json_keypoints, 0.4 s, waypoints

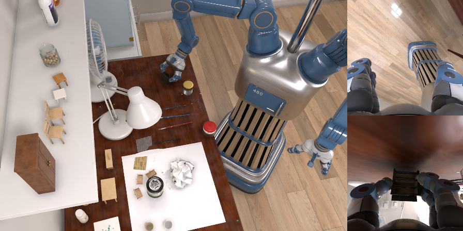R 244 -497 40, 70 -13 -71, 19 98 0, 44, tips 0 -33 115, 15 31 117, -15 35 117. L 406 271 211, 0 0 -100, 0 -100 0, 115, tips 0 72 116, 15 -71 117, -15 -71 117. Camera 1139 86 1292, -47 -28 -84, -55 83 3
{"right": {"points": [160.4, -481.5, 124.8, 237.9, -528.6, 40.0, 249.8, -466.0, 40.1], "thumb": [0.0, -33.4, 115.5], "index": [15.3, 30.9, 116.6], "middle": [-15.1, 35.0, 117.4]}, "left": {"points": [405.7, 270.9, 330.8, 405.5, 203.6, 210.9, 405.5, 338.2, 210.8], "thumb": [0.0, 72.0, 115.6], "index": [15.2, -70.7, 117.3], "middle": [-15.2, -70.7, 117.3]}}

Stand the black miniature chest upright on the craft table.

{"right": {"points": [158.0, -481.1, 117.3, 238.3, -521.6, 34.2, 247.5, -473.4, 34.1], "thumb": [0.0, -28.5, 114.0], "index": [14.0, 28.1, 115.7], "middle": [-12.1, 26.9, 115.4]}, "left": {"points": [405.2, 270.8, 331.2, 405.2, 203.5, 211.2, 405.2, 338.1, 211.2]}}
